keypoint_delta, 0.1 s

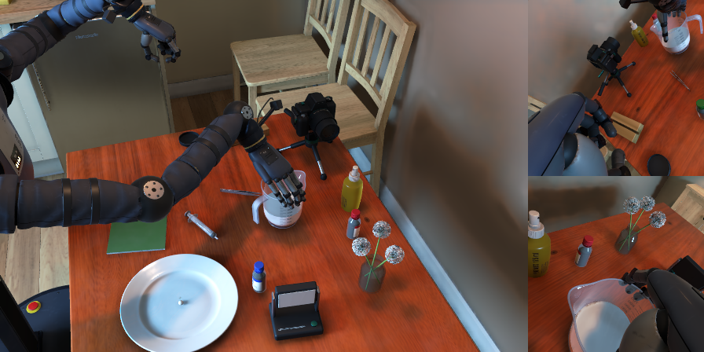R 43 906 944, 16 98 13, 64 0 -77, 96, tips 16 -11 123, 22 113 120, 4 111 123, -13 107 122, -29 104 102. L -282 724 1245, 0 100 0, -99 0 15, 7, tips 18 -31 106, 18 -63 107, 6 -43 74, -10 -40 66, -21 -39 60. Base. Camera 1782, -1 68 74, 100 1 0

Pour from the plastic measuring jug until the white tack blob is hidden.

R497473498498499494501499509t498528503i499482505m501487502r501493502l500500500 L499500500504499499495499500t500501500i500500500m500500500l500500500 B500500500
